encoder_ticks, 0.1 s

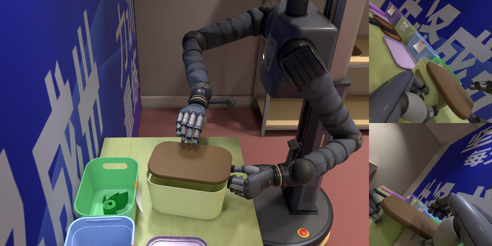R joints 77 -11 -100 83 -27 -19 107, 402 377 143, 17 75 -64, 14 63 77, 54, tips 15 12 124, 21 81 125, 4 81 125, -13 81 122, -28 83 109. L joints -39 -1 55 129 96 -37 22, 318 441 85, 87 -49 -10, -49 -87 0, 3, tips 15 -32 124, 16 -57 126, 6 -43 71, -10 -40 63, -21 -39 57. Torso joints 550. Camera 453 1259 814, -2 -83 -56, -100 2 1
2929,1925,915,2995,1738,1829,3270,54,15,12,124,21,81,125,4,81,125,-13,81,122,-28,83,109,1610,2032,2672,3516,3145,1625,2303,3,15,-32,124,16,-57,126,6,-43,71,-10,-40,63,-21,-39,57,550

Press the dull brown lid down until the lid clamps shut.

2917,1899,935,2955,1769,1850,3227,58,14,9,124,21,84,125,4,84,125,-13,84,122,-28,86,109,1609,2033,2672,3517,3145,1625,2305,0,15,-34,124,17,-54,126,6,-43,71,-10,-40,63,-21,-39,58,550
